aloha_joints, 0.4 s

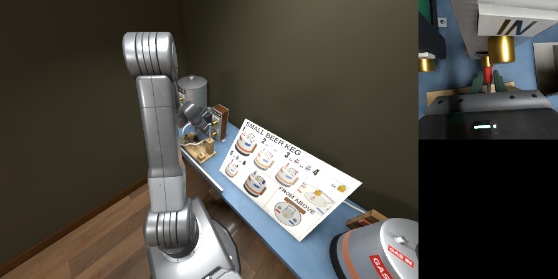R joints 25 40 102 -44 41 84, 432 -334 820, -11 -45 -89, -95 -22 23, 23. Torso joints 367. Base. Camera -97 -41 1410, 61 -34 -72, -48 -88 0
[0.430, 0.705, 1.779, -0.761, 0.714, 1.467, 0.21, 0.367, 0.000, 0.000, 0.000]

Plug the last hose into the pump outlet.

[0.428, 0.702, 1.780, -0.756, 0.717, 1.463, 0.31, 0.367, 0.000, 0.000, 0.001]
